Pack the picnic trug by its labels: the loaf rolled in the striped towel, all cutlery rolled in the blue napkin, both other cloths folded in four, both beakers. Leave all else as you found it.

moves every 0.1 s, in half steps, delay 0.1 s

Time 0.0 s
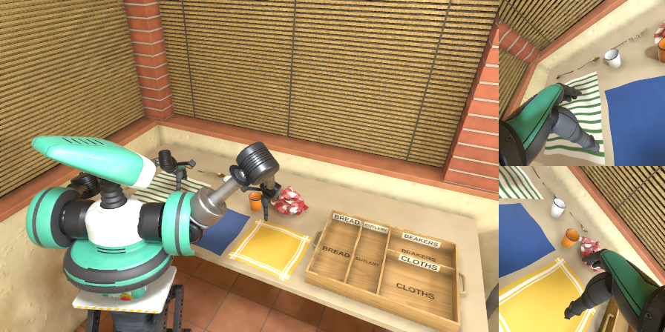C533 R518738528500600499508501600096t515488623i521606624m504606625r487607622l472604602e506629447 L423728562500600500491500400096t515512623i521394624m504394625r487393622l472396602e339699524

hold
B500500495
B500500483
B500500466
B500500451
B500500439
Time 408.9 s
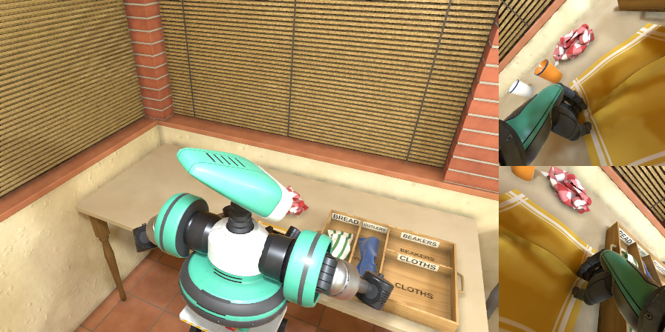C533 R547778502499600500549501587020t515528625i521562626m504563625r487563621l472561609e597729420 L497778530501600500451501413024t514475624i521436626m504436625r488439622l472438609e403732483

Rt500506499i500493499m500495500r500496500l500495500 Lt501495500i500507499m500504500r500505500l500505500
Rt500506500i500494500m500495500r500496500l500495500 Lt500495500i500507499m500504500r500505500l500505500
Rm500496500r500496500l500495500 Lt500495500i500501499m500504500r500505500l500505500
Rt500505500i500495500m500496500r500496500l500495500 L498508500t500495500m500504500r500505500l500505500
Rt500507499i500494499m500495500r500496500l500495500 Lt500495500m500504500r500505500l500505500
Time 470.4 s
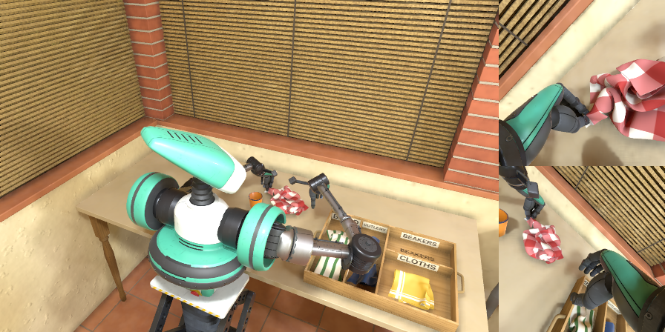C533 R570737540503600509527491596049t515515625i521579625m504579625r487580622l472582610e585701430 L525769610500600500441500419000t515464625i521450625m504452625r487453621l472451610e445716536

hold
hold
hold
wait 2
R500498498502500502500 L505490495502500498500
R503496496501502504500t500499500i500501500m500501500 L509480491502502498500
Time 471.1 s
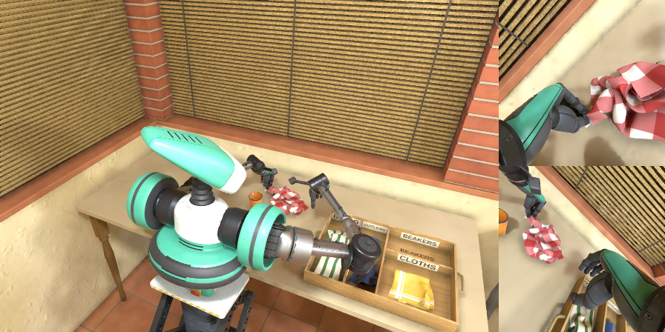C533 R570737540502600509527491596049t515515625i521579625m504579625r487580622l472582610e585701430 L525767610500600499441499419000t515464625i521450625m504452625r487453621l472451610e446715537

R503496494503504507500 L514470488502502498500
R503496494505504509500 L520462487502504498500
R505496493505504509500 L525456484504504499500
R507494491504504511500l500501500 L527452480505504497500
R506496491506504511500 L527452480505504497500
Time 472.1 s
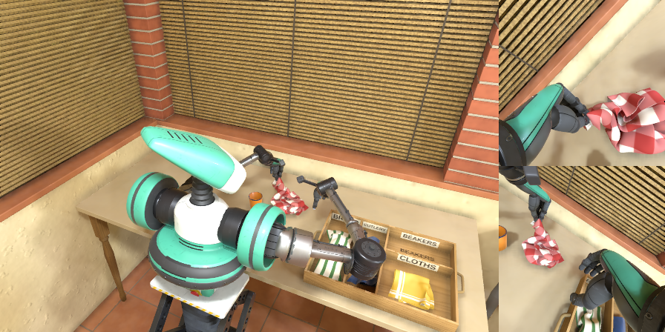C533 R571735537486598517536489593051t515514625i521580625m504580625r487581622l472583610e586697421 L537745602505600506435507424000t515464625i521450625m504452625r487453621l472451610e448712537

R506496491506504511500 L519446483505506495500
R505496493506504511500 L517446482505506495500
R505496493504504511500 L513446484505506493500
R505496493504504513500t500499500r500501500l500501500 L513444484505506493500e494488509
R506496491506506513500 L510444485507506495500
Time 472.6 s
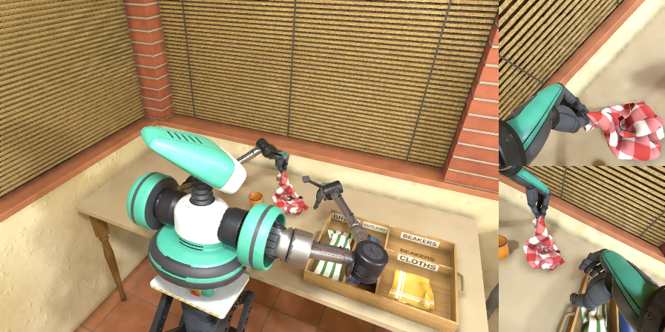C533 R573734535477595522541489591052t515513625i521580625m504581625r487581622l472583610e585695417 L542731598510599510433514428000t515464625i521450625m504452625r487453621l472451610e448709538

R506496491506506511500i500501500m500501500 L510442485507506495500
R506496491504504511500 L509442483505506493500
R505496493504504511500r500501500 L509444483505506493500
R505496493506504511500 L508444485505506493500
R504496490506504513500t500499500l501501500 L510442485505506493500
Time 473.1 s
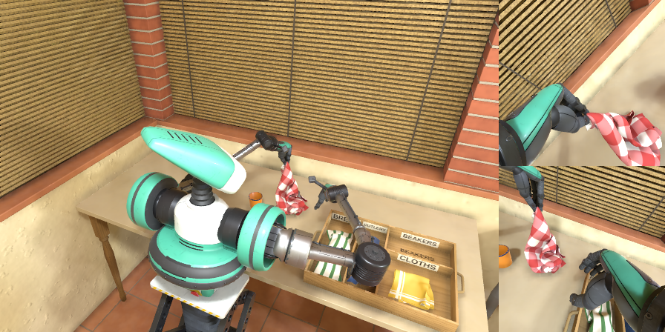C533 R574733533468591528546489588054t515512625i521581625m504582625r487582622l472584610e585692412 L545716594516597515430522432000t515464625i521450625m504452625r487453621l472451610e448706540

R506496491504504513500 L511442483507506493500
R506496491504504511500 L511444483507506495500
R505496493506506511500 L508444485505506495500
R505496493506506511500i500501500m500501500r500501500 L506444485505506493500
R504496490504504511500 L504442485507506493500
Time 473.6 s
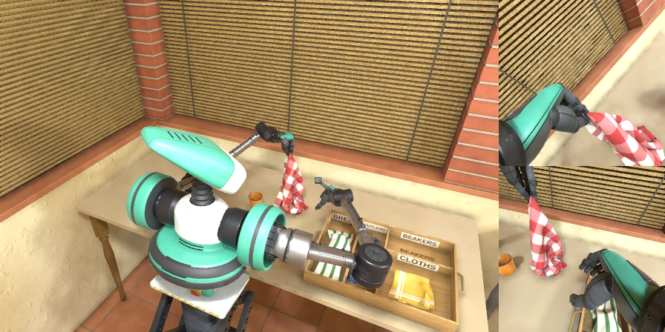C533 R575732531461586533551490586055t514512625i521581625m504582625r487582622l473585610e584690409 L548703590522596519428529437000t515464625i521450625m504452625r487453621l472451610e449703540

R504498490504504511500 L504442486507506493500
R503498492504504513500 L502442486507506491500
R505496493506504513500t501499499i500501500m500501500l500501500 L500442486507504491500e490478511
R506496491506504511500 L498444488506502491500e486476512
R506496491504504511500t500499500 L496442487506502491500e486474512
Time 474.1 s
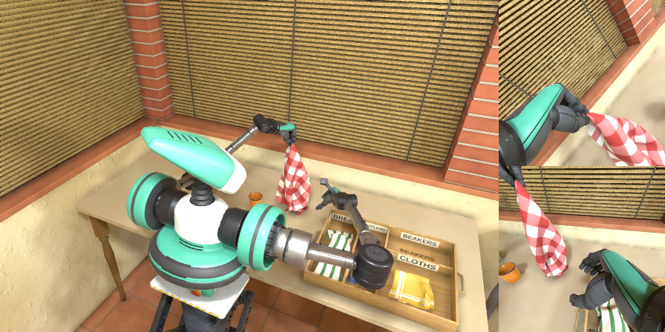C533 R576731529452579539555492583056t515511624i521582625m504583625r487583622l473585610e583686405 L549686587530592525428539443000t515464625i521450625m504452625r487453621l472451610e448697542

R504496490504504511500 L494442487506504489500e482474513
R505496493506506511500r500501500 L492442487508504489500e484478512
R505496493506506511500 L492442487508504489500e491482509
R503498492504504513500 L494442487507502491500e491476509
R504498490504504513500 L494442487507502491500e486468510
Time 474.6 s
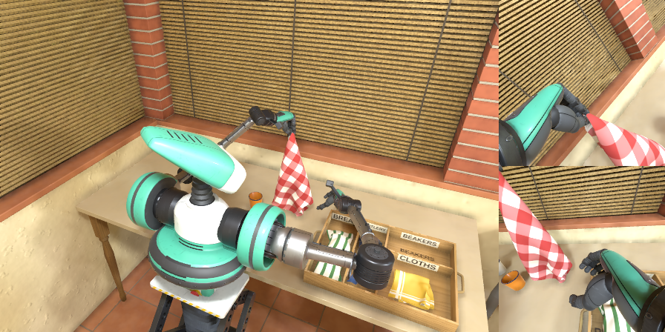C533 R577730528447572545559494580057t515510624i521583625m504583625r487584622l473586610e583683403 L548673584539588529430548448000t515464625i521450625m504452625r487453621l472451610e445692544

R506496491506504511500t500499500i500501500m500501500l500501500 L494442487508504489500e489472508
R504496490506504511500 L494442487506504489500
R506498491504504511500 L494444487506504491500
R505498493504504511500 L494444487507502491500e491474505
R505496495504504511500r500501500 L496450487507502491500e483468507
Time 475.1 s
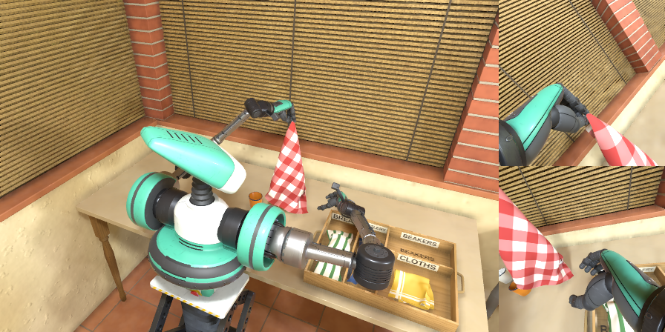C533 R578729526442564550563497578059t515510624i521584625m504584625r487584622l473587610e582680400 L547658581547582533433557453000t515464625i521450625m504452625r487453621l472451610e443686546

R503496494505504509500 L495456491505502493500e489474504
R503498494503504507500 L495464493503502492500e498484502
R503498496501502504500 L495474493503502494500
R501498496501502504500 L497480495503502496500
L498488498
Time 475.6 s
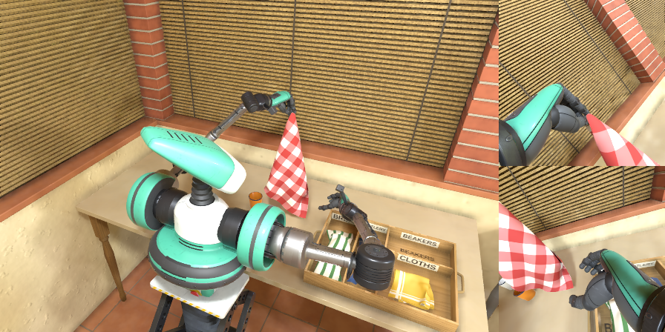C533 R579728524439559553566499576059t515510625i521584625m504584625r487585622l473587610e581679399 L546647578553577536436564457000t515464625i521450625m504453625r487453621l472451610e441681547

hold
hold
hold
hold
hold
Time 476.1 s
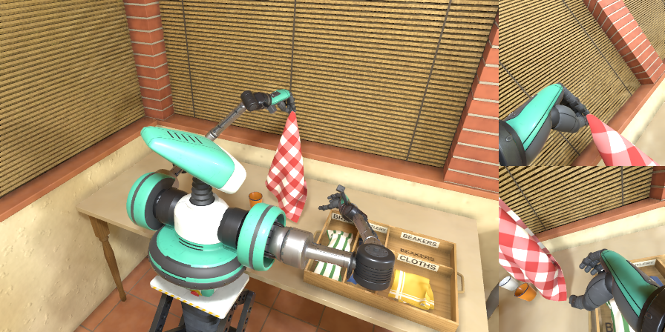C533 R579728524439558554566500575059t515510625i521584625m504584625r487585622l473587610e581679399 L546646578553576536436564457000t515464625i521450625m504453625r487453621l472451610e441680547

hold
hold
hold
hold
hold
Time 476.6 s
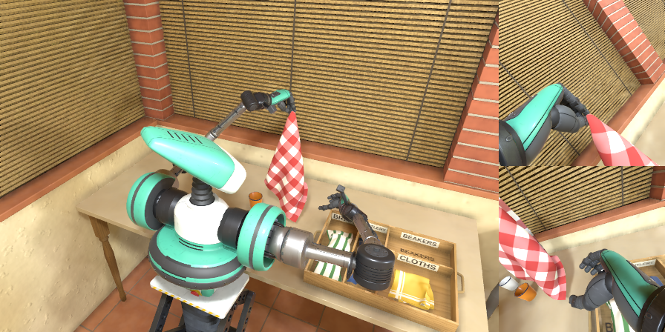C533 R579728524439558554566500575059t515510625i521584625m504584625r487585622l473587610e581679399 L546646578553576536436564457000t515464625i521450625m504453625r487453621l472451610e441680547

hold
hold
hold
hold
hold
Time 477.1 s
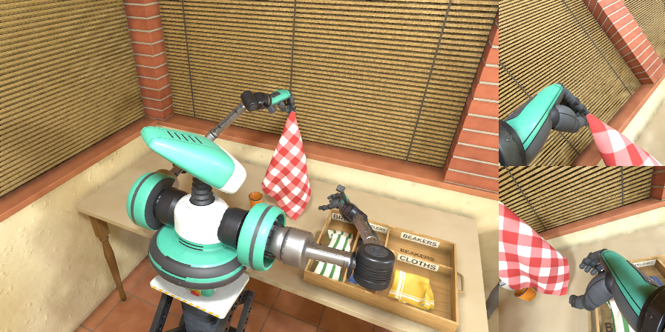C533 R579728524439558554566500575059t515510625i521584625m504584625r487585622l473587610e581679399 L546646578553576536436564457000t515464625i521450625m504453625r487453621l472451610e441680547

hold
hold
hold
hold
hold
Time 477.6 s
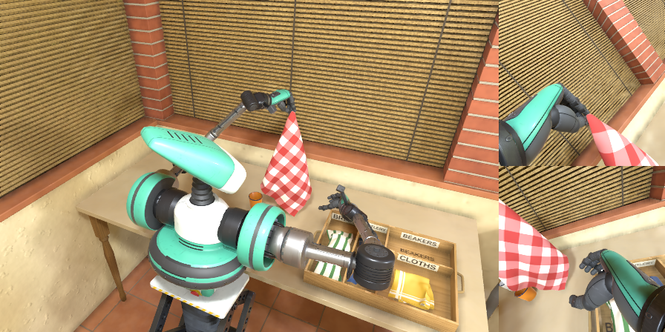C533 R579728524439558554566500575059t515510625i521584625m504584625r487585622l473587610e581679399 L546646578553576536436564457000t515464625i521450625m504453625r487453621l472451610e441680547

hold
hold
hold
hold
hold
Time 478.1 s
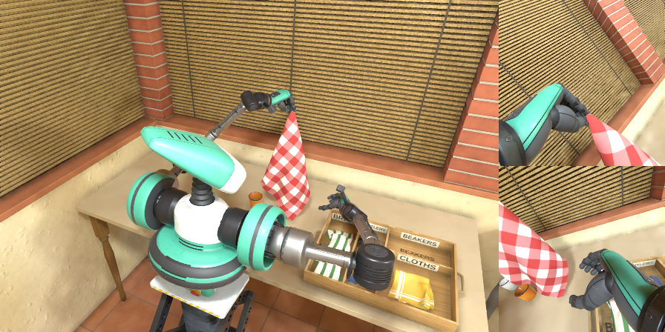C533 R579728524439558554566500575059t515510625i521584625m504584625r487585622l473587610e581679399 L546646578553576536436564457000t515464625i521450625m504453625r487453621l472451610e441680547

hold
hold
hold
hold
hold
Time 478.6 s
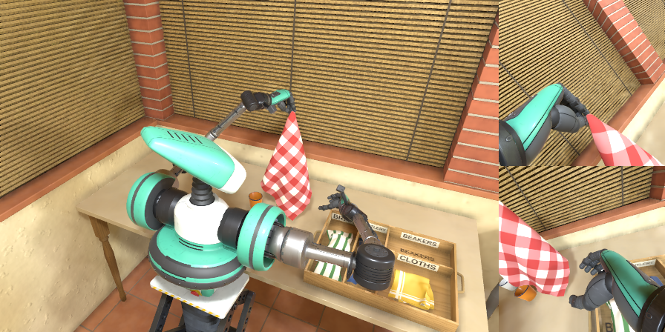C533 R579728524439558554566500575059t515510625i521584625m504584625r487585622l473587610e581679399 L546646578553576536436564457000t515464625i521450625m504453625r487453621l472451610e441680547

hold
hold
hold
hold
hold
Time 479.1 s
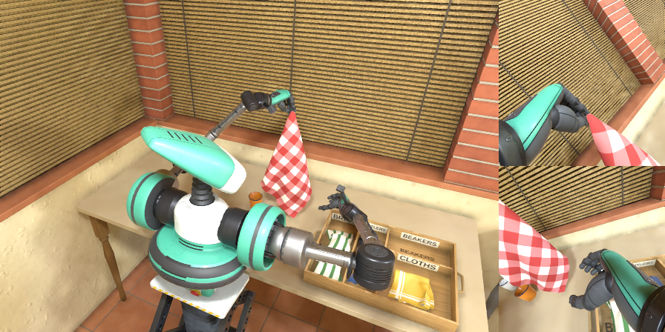C533 R579728524439558554566500575059t515510625i521584625m504584625r487585622l473587610e581679399 L546646578553576536436564457000t515464625i521450625m504453625r487453621l472451610e441680547

hold
hold
hold
hold
hold
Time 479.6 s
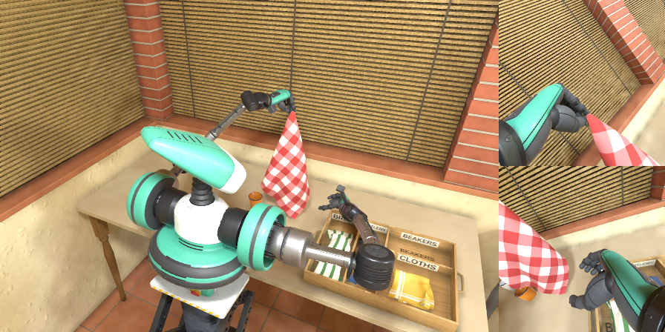C533 R579728524439558554566500575059t515510625i521584625m504584625r487585622l473587610e581679399 L546646578553576536436564457000t515464625i521450625m504453625r487453621l472451610e441680547

hold
hold
hold
hold
hold
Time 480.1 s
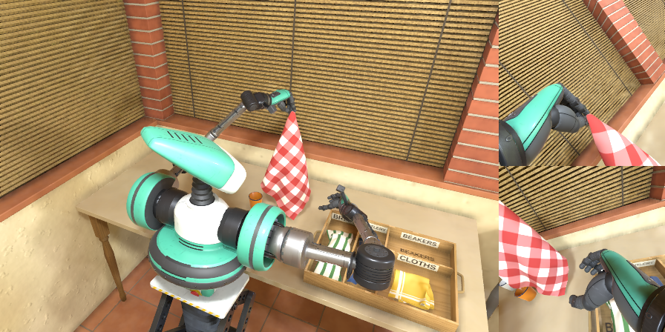C533 R579728524439558554566500575059t515510625i521584625m504584625r487585622l473587610e581679399 L546646578553576536436564457000t515464625i521450625m504453625r487453621l472451610e441680547

hold
hold
hold
hold
hold
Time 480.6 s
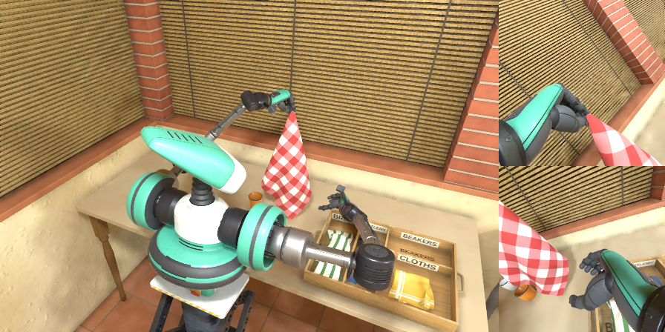C533 R579728524439558554566500575059t515510625i521584625m504584625r487585622l473587610e581679399 L546646578553576536436564457000t515464625i521450625m504453625r487453621l472451610e441680547

hold
hold
hold
hold
hold
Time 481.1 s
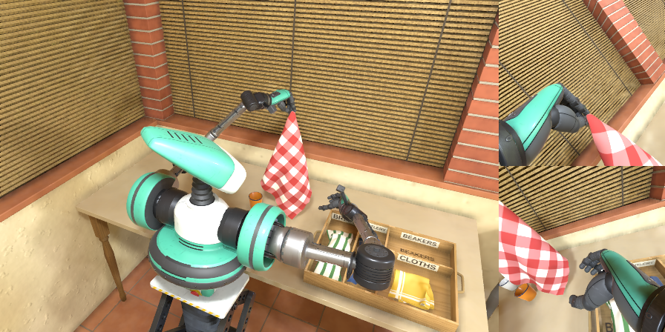C533 R579728524439558554566500575059t515510625i521584625m504584625r487585622l473587610e581679399 L546646578553576536436564457000t515464625i521450625m504453625r487453621l472451610e441680547

hold
hold
hold
hold
hold
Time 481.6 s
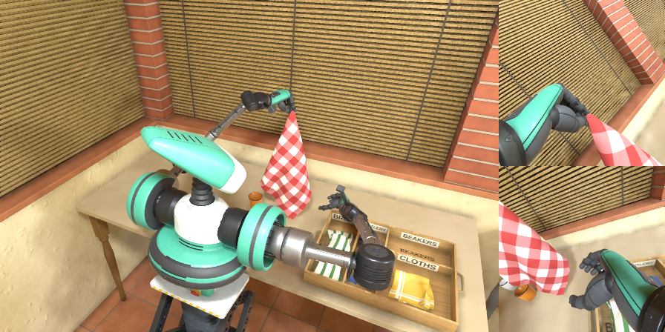C533 R579728524439558554566500575059t515510625i521584625m504584625r487585622l473587610e581679399 L546646578553576536436564457000t515464625i521450625m504453625r487453621l472451610e441680547

hold
hold
hold
hold
hold
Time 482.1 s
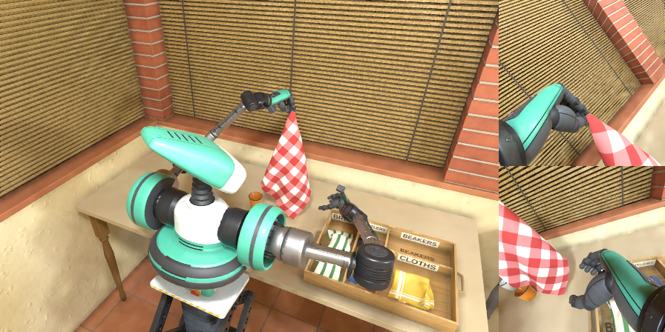C533 R579728524439558554566500575059t515510625i521584625m504584625r487585622l473587610e581679399 L546646578553576536436564457000t515464625i521450625m504453625r487453621l472451610e441680547

hold
hold
hold
hold
hold
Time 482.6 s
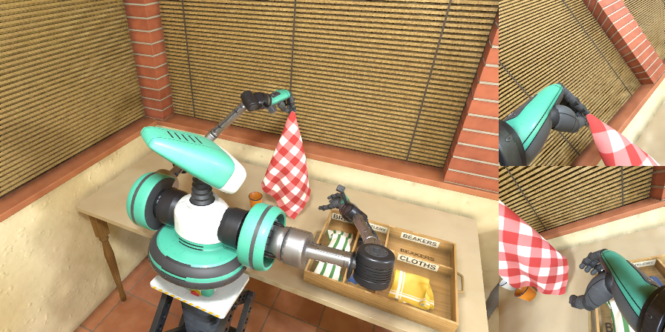C533 R579728524439558554566500575059t515510625i521584625m504584625r487585622l473587610e581679399 L546646578553576536436564457000t515464625i521450625m504453625r487453621l472451610e441680547

hold
R500500502500498500500 L495496493500502500500
R500500502500496500500 L490492484500506498500
R499498504500496500500 L484490475500510498500e481500507
R499498504500494500500 L478488470502514498500e472498510
R499498506500494500500 L475484464502516498500
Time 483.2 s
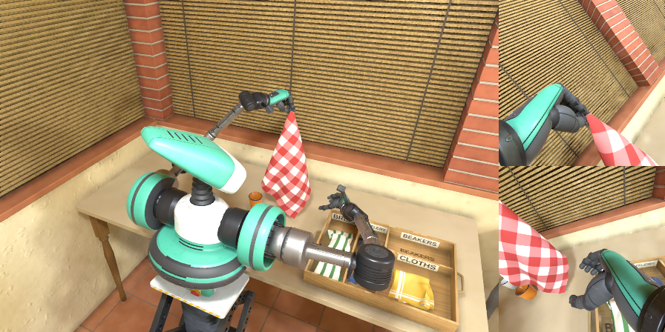C533 R579728525437558553564500577059t515510625i521584625m504584625r487585622l473587610e581680400 L544644574556576534435565461000t515464625i521450625m504453625r487453621l472451610e437680548

R499500506500494500500 L474484461501518496500
R499500504500492500500 L474484459501518496500
R499500504500492500500 L476486460501518496500
R499500506500494500500 L476484460500518498500
R499498506500494500500 L474484461500518498500
